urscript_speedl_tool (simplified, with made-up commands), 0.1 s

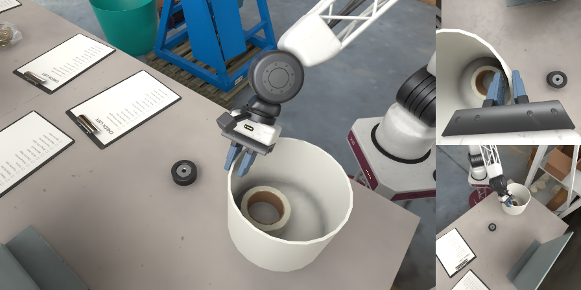R 36 506 355, -34 78 -52, -84 -1 54, 18. Camera 722, -1 78 63, 100 1 0

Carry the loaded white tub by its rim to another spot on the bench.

speedl(in_tool([0.002, 0.008, 0.003, 0.05, 0.02, 0.04]), a=5)
rq_move(255)
